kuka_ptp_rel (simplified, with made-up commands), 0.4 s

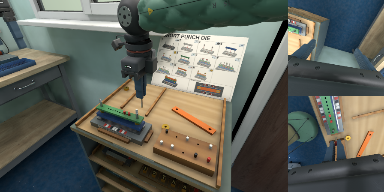R joints 125 31 -108 112 -62 80 -11, 647 -19 190, -1 0 -100, 100 -8 -1, 7. L joints -8 128 26 114 130 -87 34, 589 404 324, 0 0 -100, 0 100 0, 110. Torso joints 473. Base. Camera 310 -170 431, 76 32 -56, 37 -93 -3

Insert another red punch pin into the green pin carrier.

R: PTP_REL {A1 -1.77, A2 -9.37, A3 1.46, A4 -5.24, A5 0.72, A6 -1.84, A7 3.85}
R: GRIP(0.2)
L: PTP_REL {A1 0.00, A2 0.14, A3 0.10, A4 -0.02, A5 0.10, A6 -0.03, A7 0.06}
